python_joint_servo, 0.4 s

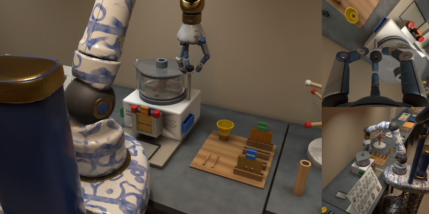R joints 35 21 17 99 -7 61 -103, 476 -163 259, 0 0 -100, 5 100 0, 37, tips 0 -26 147, 23 13 147, -23 13 146. Torso joints 571. Base. Camera -509 -299 654, 85 21 -48, 23 -97 -2
arm.servo_j([0.614, 0.358, 0.300, 1.735, -0.117, 1.071, -1.800])
arm.gripper.move(0.037)
arm.move_thumb(0.000, -0.026, 0.147)
arm.move_index(0.023, 0.013, 0.147)
arm.move_middle(-0.023, 0.013, 0.146)
torso.move(0.571)
base.move(0.000, 0.000, 0.000)

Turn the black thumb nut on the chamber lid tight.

arm.servo_j([0.745, 0.378, 0.464, 1.734, -0.183, 1.080, -2.656])
arm.gripper.move(0.028)
arm.move_thumb(0.000, -0.020, 0.147)
arm.move_index(0.018, 0.010, 0.147)
arm.move_middle(-0.019, 0.011, 0.147)
